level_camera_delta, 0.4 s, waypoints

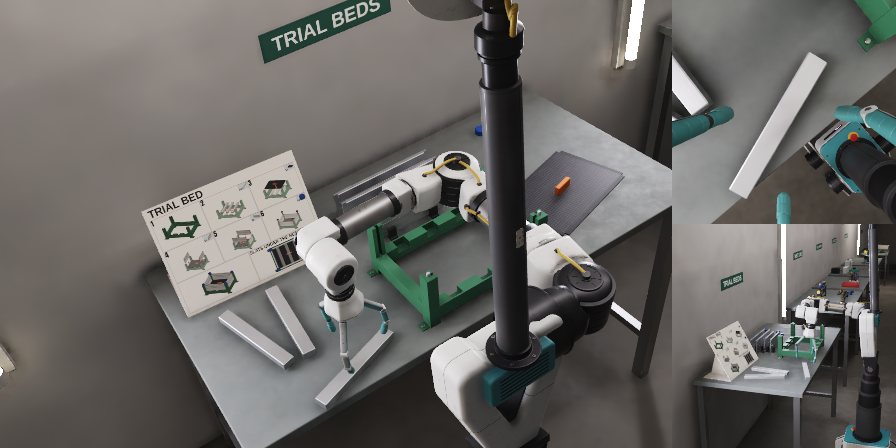R -138 1262 1034, 3 99 14, 77 7 -64, 120, tips 0 -66 200, 58 33 200, -58 33 200. Base. Camera 1368, -9 66 75, 99 14 0

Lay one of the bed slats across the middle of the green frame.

R498542501501501490466t500518500i484490500m516490500 B500499500
